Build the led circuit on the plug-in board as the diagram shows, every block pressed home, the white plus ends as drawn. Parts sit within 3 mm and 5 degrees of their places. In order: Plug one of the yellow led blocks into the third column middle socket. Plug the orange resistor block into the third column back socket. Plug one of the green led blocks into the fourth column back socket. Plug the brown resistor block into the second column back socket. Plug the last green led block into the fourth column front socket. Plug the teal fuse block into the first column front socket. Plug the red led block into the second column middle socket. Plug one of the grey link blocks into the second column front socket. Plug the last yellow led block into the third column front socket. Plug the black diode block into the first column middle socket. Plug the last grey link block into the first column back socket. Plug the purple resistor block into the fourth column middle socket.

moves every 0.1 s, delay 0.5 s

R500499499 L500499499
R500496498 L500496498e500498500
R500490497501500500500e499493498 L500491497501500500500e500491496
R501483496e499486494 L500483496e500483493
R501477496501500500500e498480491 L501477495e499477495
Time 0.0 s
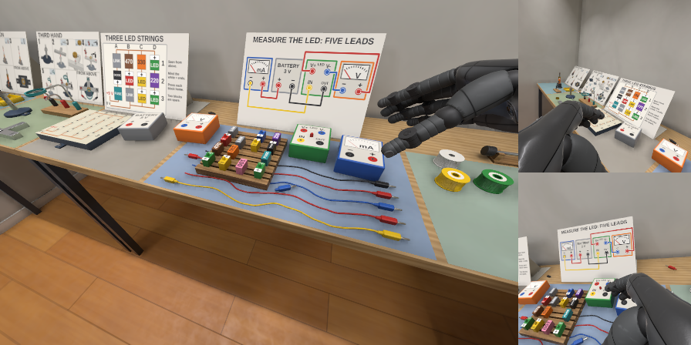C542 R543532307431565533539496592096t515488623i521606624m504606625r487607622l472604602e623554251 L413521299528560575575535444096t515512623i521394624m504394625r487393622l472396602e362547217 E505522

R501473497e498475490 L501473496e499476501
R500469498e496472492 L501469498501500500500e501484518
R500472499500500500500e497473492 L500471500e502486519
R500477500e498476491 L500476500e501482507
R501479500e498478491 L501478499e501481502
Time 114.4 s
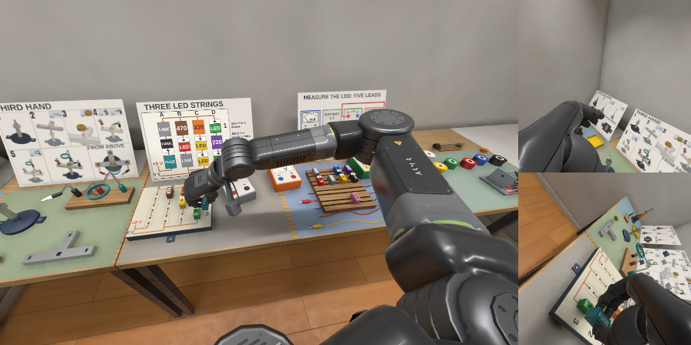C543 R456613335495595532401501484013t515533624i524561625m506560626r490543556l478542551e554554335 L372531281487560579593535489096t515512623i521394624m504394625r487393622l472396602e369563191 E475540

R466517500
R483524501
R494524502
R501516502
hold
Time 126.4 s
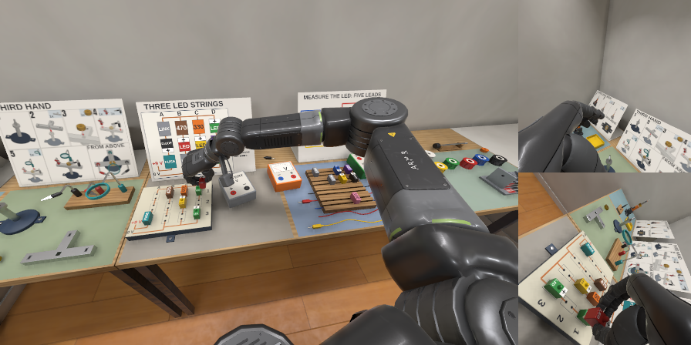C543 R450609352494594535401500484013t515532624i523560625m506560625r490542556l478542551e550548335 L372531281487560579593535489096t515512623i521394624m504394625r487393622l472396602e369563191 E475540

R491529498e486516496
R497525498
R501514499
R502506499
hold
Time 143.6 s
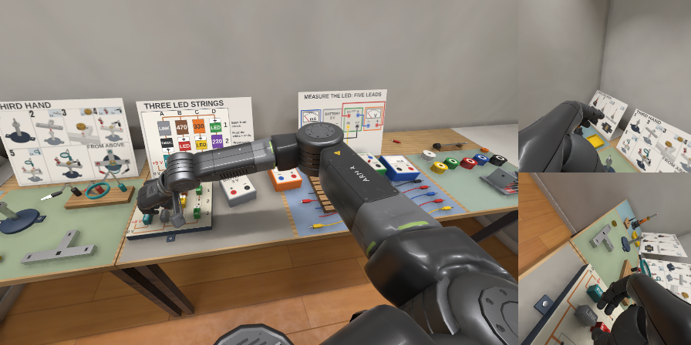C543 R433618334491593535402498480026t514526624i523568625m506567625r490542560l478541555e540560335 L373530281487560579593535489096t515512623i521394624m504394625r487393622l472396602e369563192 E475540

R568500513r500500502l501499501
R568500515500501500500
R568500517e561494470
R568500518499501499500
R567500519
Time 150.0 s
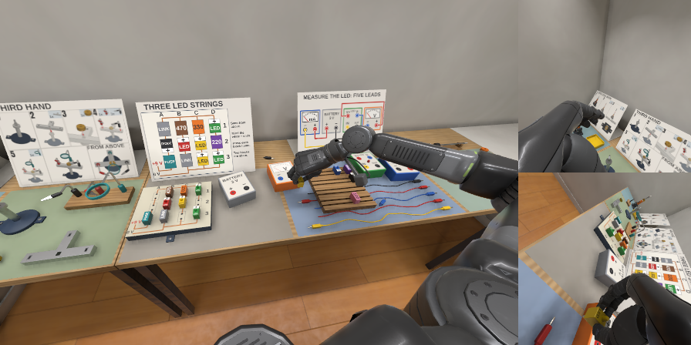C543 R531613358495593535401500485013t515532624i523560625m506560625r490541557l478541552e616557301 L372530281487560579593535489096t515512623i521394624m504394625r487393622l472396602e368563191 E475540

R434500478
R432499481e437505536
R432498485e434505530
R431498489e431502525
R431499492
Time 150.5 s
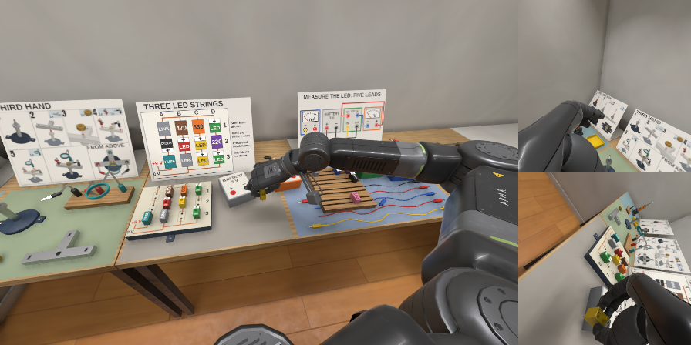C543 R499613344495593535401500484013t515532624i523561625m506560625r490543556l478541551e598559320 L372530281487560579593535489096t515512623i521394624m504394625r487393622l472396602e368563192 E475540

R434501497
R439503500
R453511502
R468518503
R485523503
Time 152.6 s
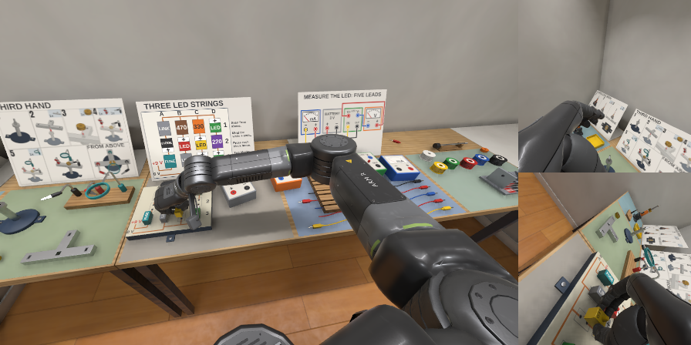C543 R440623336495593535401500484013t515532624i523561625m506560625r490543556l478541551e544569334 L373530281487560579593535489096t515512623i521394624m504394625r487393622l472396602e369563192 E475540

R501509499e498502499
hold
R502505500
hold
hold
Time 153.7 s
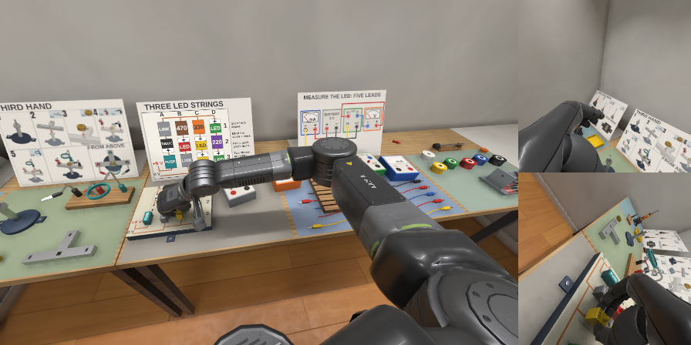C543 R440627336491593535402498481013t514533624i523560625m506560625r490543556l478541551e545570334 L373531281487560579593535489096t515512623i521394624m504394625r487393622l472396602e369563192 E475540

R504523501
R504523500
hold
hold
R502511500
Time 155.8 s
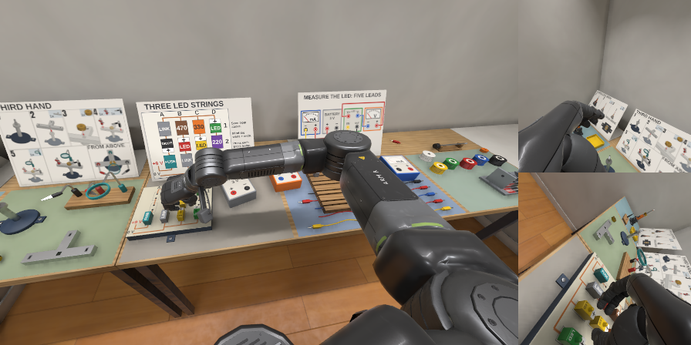C543 R451617337493594534401498487026t514526624i523567625m506567625r490541561l478539556e558565335 L373531281487560579593535489096t515512623i521394624m504394625r487393622l472396602e369563192 E475540

R548500511497533500500r500501501e524498492
R549499512497533501500l500500501
R549499513498534501500
R549500514498534501500
R549500515498533501500
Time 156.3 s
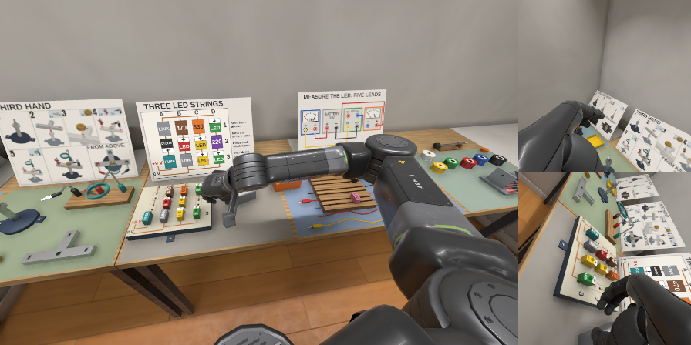C543 R478616341509595529407498536025t515527624i523567625m506567625r490539565l479539558e576567330 L372530281487560579593535489096t515512623i521394624m504394625r487393622l472396602e369563191 E475540

R549500516498533502500
R549499517499533502500e521496488
R548500517499533502500e519495489
R548499518499533502500e518495489
R548500518499533502500e517497489
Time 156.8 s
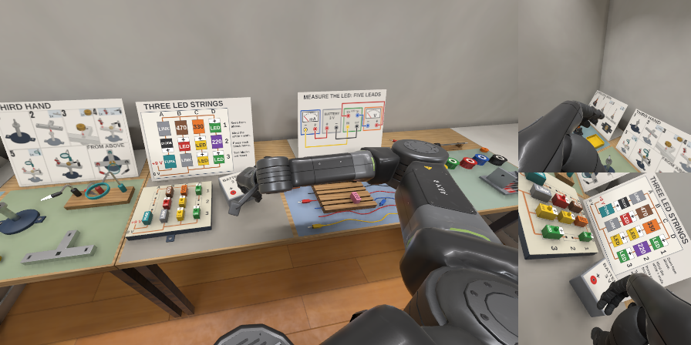C543 R503616347520597516441498581025t515527624i523567625m506567625r490540566l479539560e588566325 L372530281487560579593535489096t515512623i521394624m504394625r487393622l472396602e369563191 E475540

R548499519500533502500e516496489
R548500519500533502500
R549499519501533502500
R548499519501532502500
R548500519501533502500
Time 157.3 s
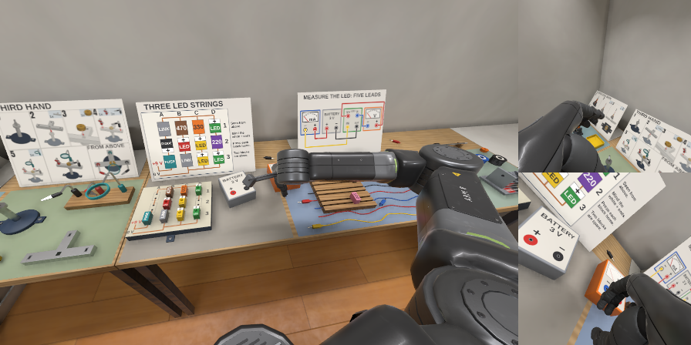C543 R527616355521598502494499600025t515527624i523567625m506567625r490540566l479539560e598565319 L372530281487560579593535489096t515512623i521394624m504394625r487393622l472396602e369563191 E475540

R548500520501533502500
R548499520502533502500
R547499520502532502500
R548499520503533501500e501498499
R549499521503533501500e500498500
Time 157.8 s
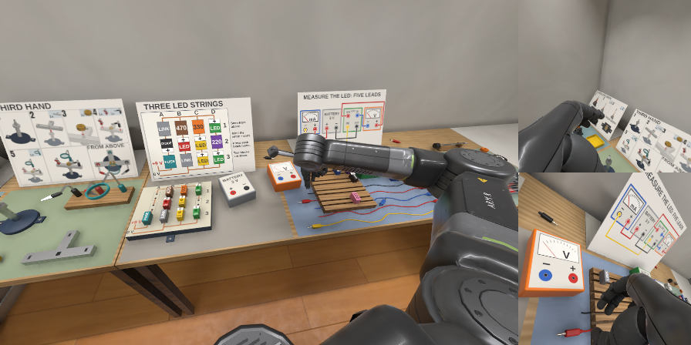C543 R551616364514599492549500587025t515527624i523567625m506567625r490540566l479539560e604563314 L372530281487560579593535489096t515512623i521394624m504394625r487393622l472396602e368563191 E475540

R553499523503532501500e499497501
R553501523502525501500
R550502523502518500500
R539506518501510499500
R526510512
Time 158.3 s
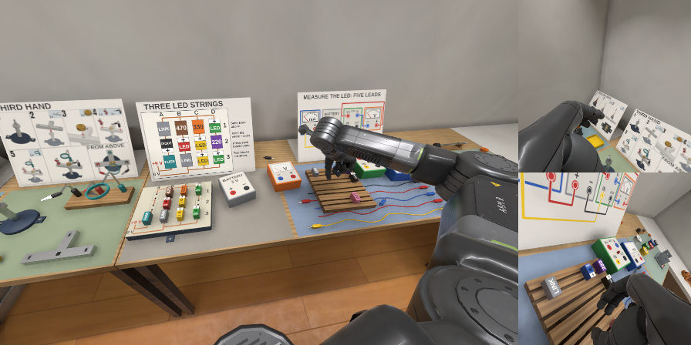C543 R574616374505599490588500547025t515527624i523567625m506567625r490540566l479539560e606563312 L372531281487560579593535489096t515512623i521394624m504394625r487393622l472396602e368563191 E475540

R513508506
hold
hold
hold
R500499499
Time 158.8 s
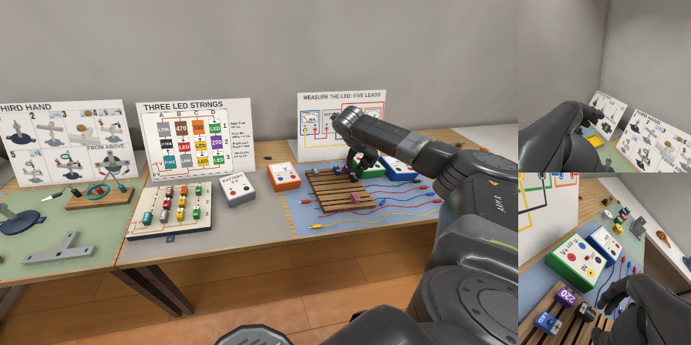C543 R597618384501600491599501514025t515527624i523567625m506567625r490540566l479539560e605563313 L372531281487560579593535489096t515512623i521394624m504394625r487393622l472396602e368563191 E475540

R500500499
R499506500
R498513500
R498518500
R498519499
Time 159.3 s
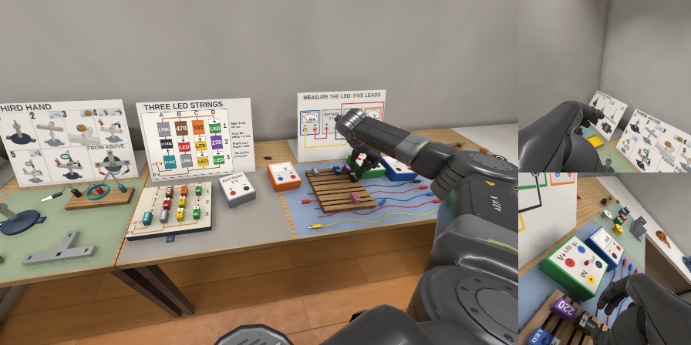C543 R599620385501600491599500515025t515527624i523567625m506567625r490540566l479539560e605564313 L372531281487560579593535489096t515512623i521394624m504394625r487393622l472396602e368563191 E475540

R499515499
R499510500t500502500i500498500m500497500
R500505500t500504500i500496500m500495500
R500502500m500495500
R500501499t500503500i500496500m500495500
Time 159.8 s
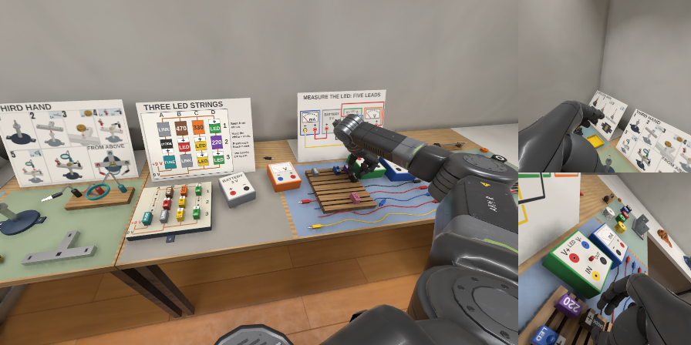C543 R599627385502600491599500515025t515527624i523567625m506567625r490540566l479539560e604566314 L372531281487560579593535489096t515512623i521394624m504394625r487393622l472396602e368563191 E475540

Rt500503500i500496500m500495500
Rt500498500i500496500m501500500
R500497500t500501500i500501500m500499499
R500486500t501510497i500498499m500495498r500500499l500500499
R499472500t502519494i499493497m499491496r500500497l501500497
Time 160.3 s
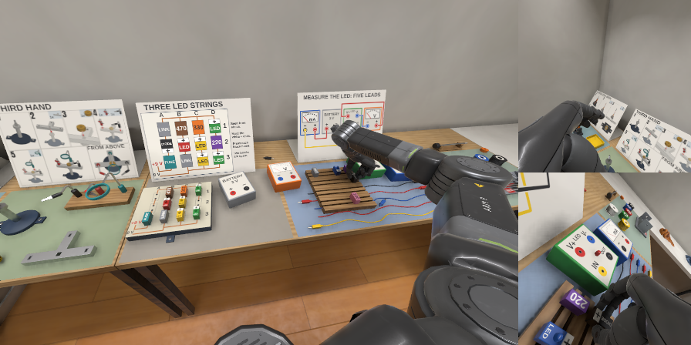C543 R599630385502600491599500515017t515530624i523563625m506561625r490540566l479539560e604567314 L372531281487560579593535489096t515512623i521394624m504394625r487393622l472396602e368563191 E475540

R495459499t502522492i498489496m499489495
R488453497r500500497l501501497
R478460495500497500500r500500497e499488503
R467472493500494500500i499490497l500500498e498491503
R453486490500487500500r500500497l500500498
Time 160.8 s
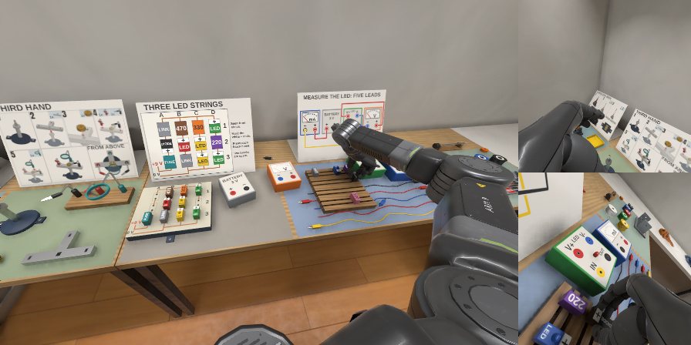C543 R599625385501600491599500515014t516532624i524561625m506560625r490540564l479539558e604566313 L372531281487560579593535489096t515512623i521394624m504394625r487393622l472396602e368563191 E475540

R443494488500480500500
R438498486499474500500t501520493r499501497l500501498
R439500486499470500500
R441500487500468501500
R442499487500468501500r500501499l500501498e491500507
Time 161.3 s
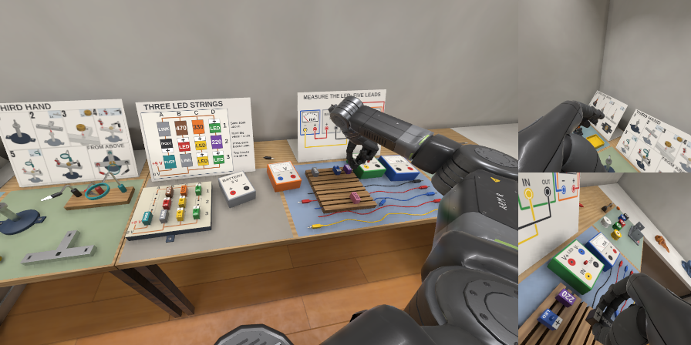C543 R586609382502600492597500523013t516533624i523561625m506559625r491540560l479540554e604561314 L372530281487560579593535489096t515512623i521394624m504394625r487393622l472396602e368563191 E475540

R443499487500468501500e488499509
R443499487500468500500e486501510
R442500487500467500500r500501499e484502511
R442500487499468501500e484502511
R443500487499468501500e483502511
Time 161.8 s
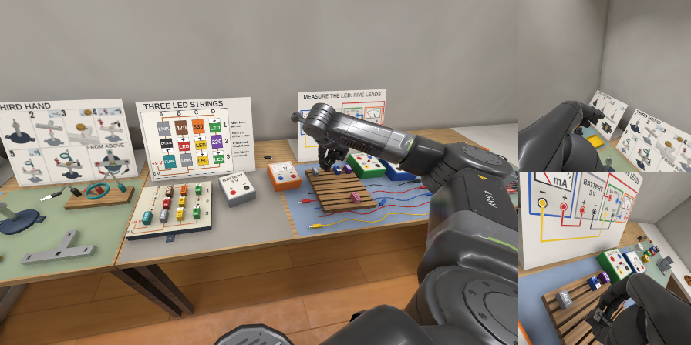C543 R557609376506600494574500567013t515532624i523561625m506559625r490541557l478541552e600562317 L372530281487560579593535489096t515512623i521394624m504394625r487393622l472396602e368563191 E475540

R443499487500468501500e481502511
R443499487500468500500e479502512
R443499487500468500500e477502512
R444499488500468501500e477503511
R443499488500467501500e475501511
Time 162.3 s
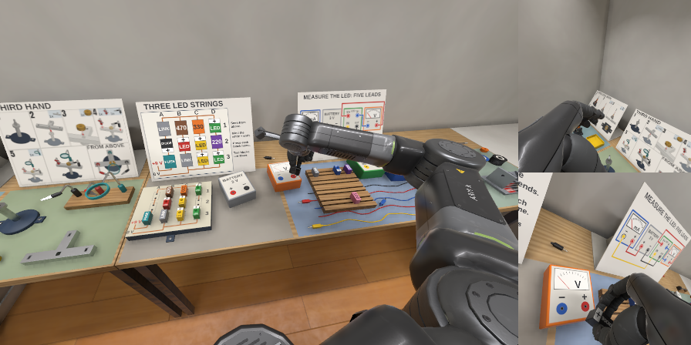C543 R528609370509600497528500596013t515532624i523561625m506559625r490542556l478542551e593563323 L372530281487560579593535489096t515512623i521394624m504394625r487393622l472396602e369563191 E475540

R444499487500468501500
R443499487500468501500
R443499487500468501500
R444499488500468501500
R444499487500468501500
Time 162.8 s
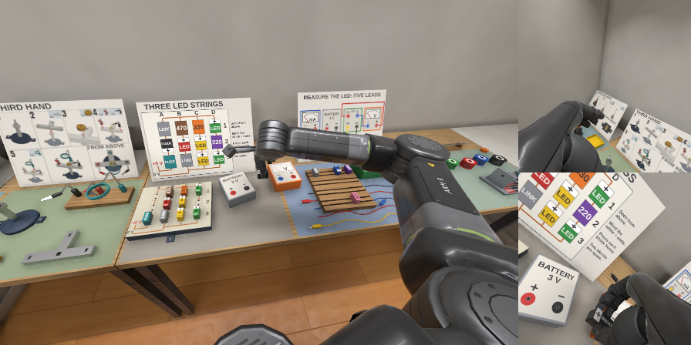C543 R500609364509600502473500596013t515532624i523561625m506559625r490542556l478542551e581564329 L372531281487560579593535489096t515512623i521394624m504394625r487393622l472396602e369563191 E475540

R444499487500468501500e463499507
R444499488500468501500e461499505
R444499488500468501500e457499503
R444499488500468501500
R444499487500468501500
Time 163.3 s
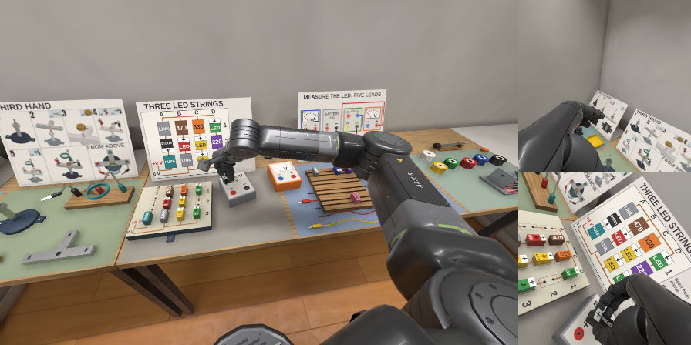C543 R471609357507600506426501567013t515532624i523561625m506559625r490542556l478542551e565566333 L372531281487560579593535489096t515512623i521394624m504394625r487393622l472396602e369563191 E475540

R442499487500469501500
R441500487500471501500
R444503487501478501500
R452508489501485501500
R466518492501492500500
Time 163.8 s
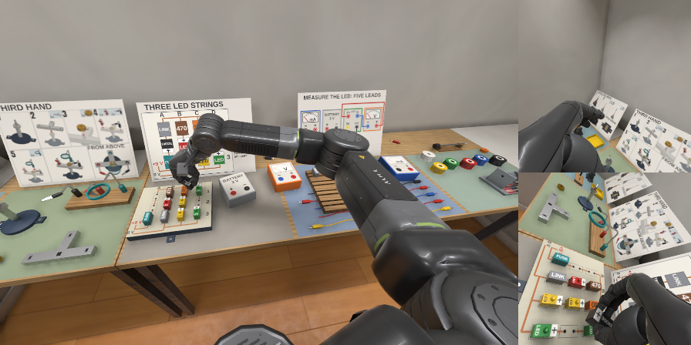C543 R442609351502600508402501519013t515532624i523561625m506559625r490542556l478542551e543566334 L372531281487560579593535489096t515512623i521394624m504394625r487393622l472396602e369563191 E475540

R478527495
R490530498
R497527499500500501500e494511495
R501516500e498506498
hold
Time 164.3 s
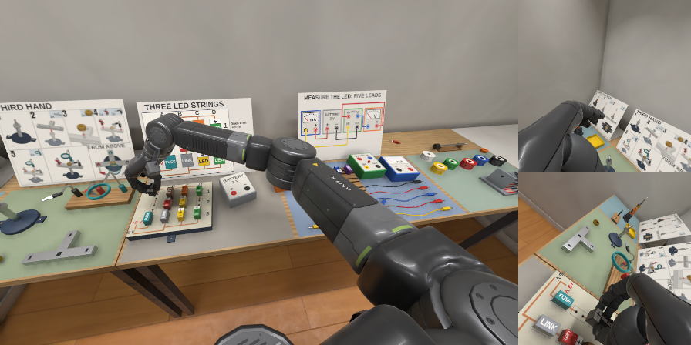C543 R417613346499600508401501485013t515532624i523561625m506559625r490542556l478542551e515568326 L373531281487560579593535489096t515512623i521394624m504394625r487393622l472396602e369563191 E475540

hold
hold
hold
R502499499500496501500
R502499498499492502500
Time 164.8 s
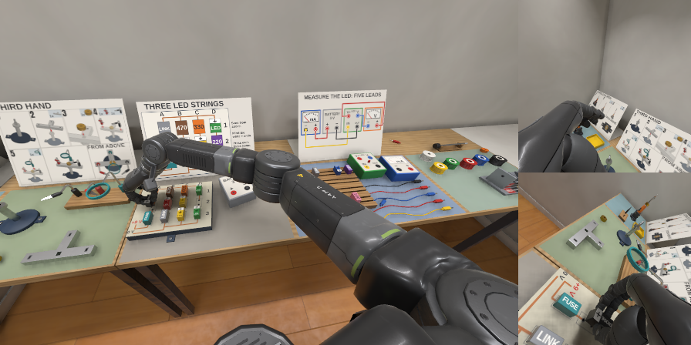C543 R414624345499600508401500484013t515532624i523561625m506559625r490542556l478542551e512573323 L373531281487560579593535489096t515512623i521394624m504394625r487393622l472396602e369563191 E475540

R502501498499493502500
R501503498
R501504499
R501504499
R502505499
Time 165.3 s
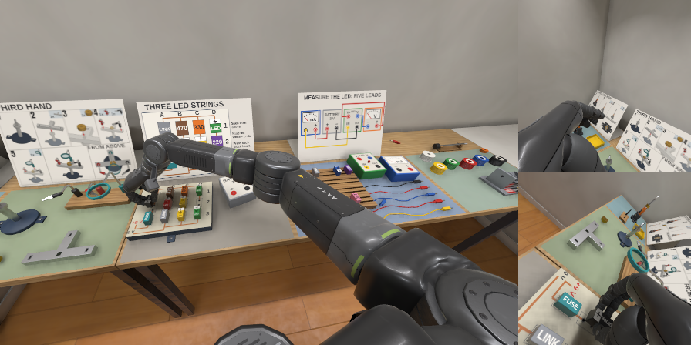C543 R414624345497600508402499479013t515532624i523561625m506559625r490542556l478542551e512573323 L373531281487560579593535489096t515512623i521394624m504394625r487393622l472396602e369563192 E475540

R502507499t500520493r500501500
R502506500
hold
hold
hold
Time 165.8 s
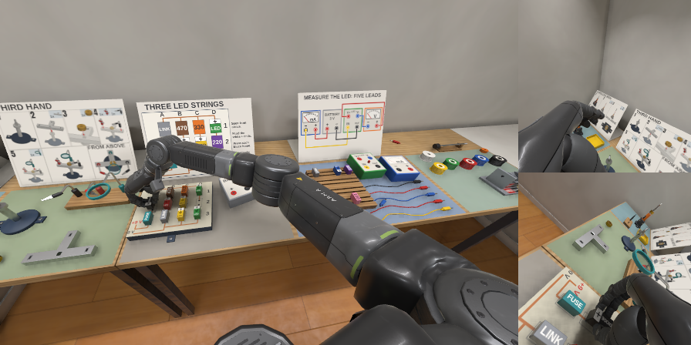C543 R414626344496600507403498477013t515532624i523561625m506559625r490542556l478542551e511575323 L373531281487560579593535489096t515512623i521394624m504394625r487393622l472396602e369563192 E475540

R502508500t503532485i497483493m499483491l500500501
R502512500t507546472i496475488m499476486
R503515500t507547470i497475487m499475485
R503516501i497474487m500474485
R503520501500500499500l501500499
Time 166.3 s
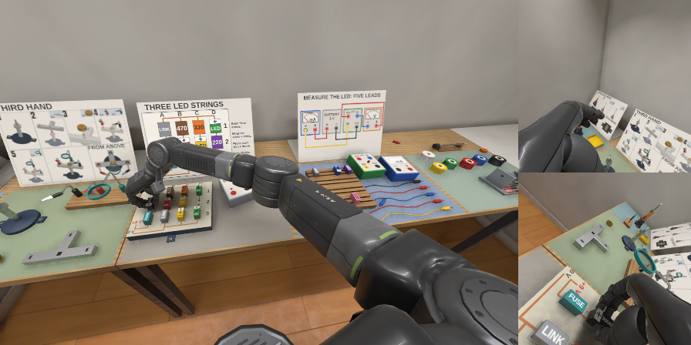C543 R414627345496600507403498477013t514533624i523561625m506559625r490543556l478542551e511576323 L373531282487560579593535489096t515512623i521394624m504394625r487393622l472396602e369563192 E475540

R503522501t509547470i498475488
R503522501
R503518501
hold
hold
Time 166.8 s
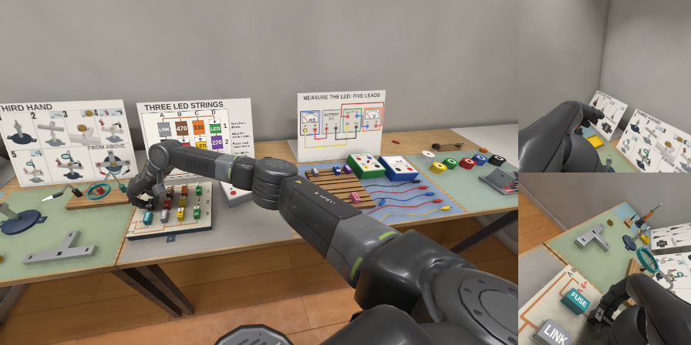C543 R413629345495600508403497477011t514534623i521560624m505559625r490543556l478542551e510577323 L372531282487560579593535489096t515512623i521394624m504394625r487393622l472396602e368563192 E475540

R502511501
R501505501t506538480i499481492m500481490
R501503501t502514495i500493498m500493497
R501502501t500499500i499500500m501500500
Ri499501500m501501500
R502498501t500500499i499502500m500502500
R502486500t500500499i500503500m500503500
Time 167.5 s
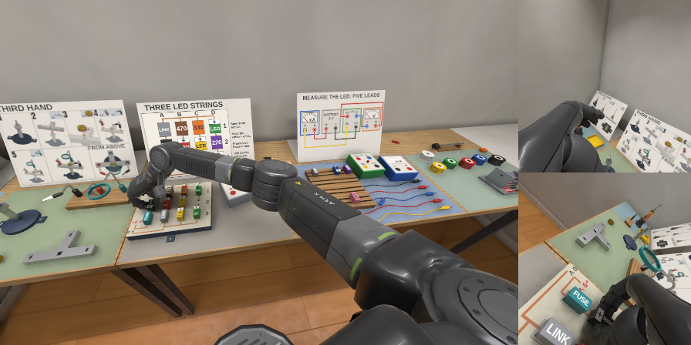C543 R413629345495600508403497476011t514533623i522560624m505559624r490543556l479542551e510577322 L372531282487560579593535489096t515512623i521394624m504394625r487393622l472396602e368563192 E475540

R503472500t500497500i499504500m501504500
R509462502e510480511
R517461504i501502500m500503500r500498502l500499501
R531470509501500500500t500499501m500502501r500497504l500499503
R544482513i502500501m501502501r500497504l501498507
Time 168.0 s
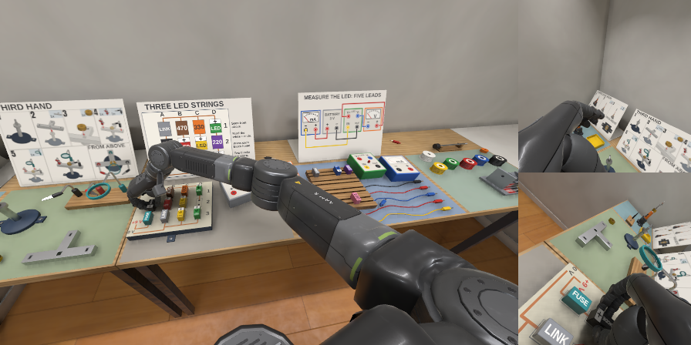C543 R414629344497600507403498476017t515530623i522562625m505561625r490543556l479542551e511577322 L373531281487560579593535489096t515512623i521394624m504394625r487393622l472396602e369563192 E475540

R557492517502501500500i501501501r500499506
R565497519503501501500l500499503e564502515
R569499520504501501500t501500500r500501503l500500502e567501511
R571500520504501501500i501500500r500500502l500500502e566501505
R571500520504502500500r500500502e564502499
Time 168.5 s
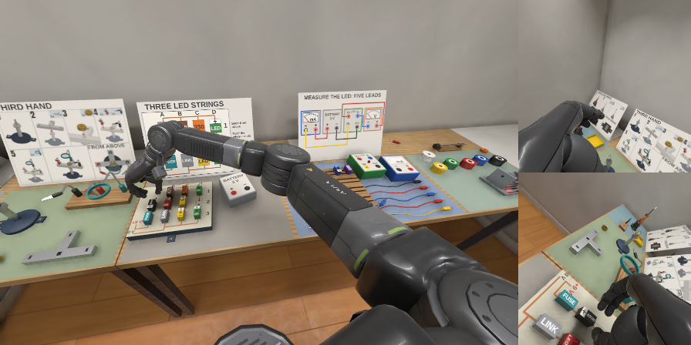C543 R422614347496600509403498477024t514527624i522566625m505566625r490541559l478540553e523570330 L373531281487560579593535489096t515512623i521394624m504394625r487393622l472396602e369563192 E475540

R569499521504502500500e562500494
R569500521504501500500e558499491
R570500521504501500500e557498487
R570499521504501500500e554497483
R569499520504501500500e550497480
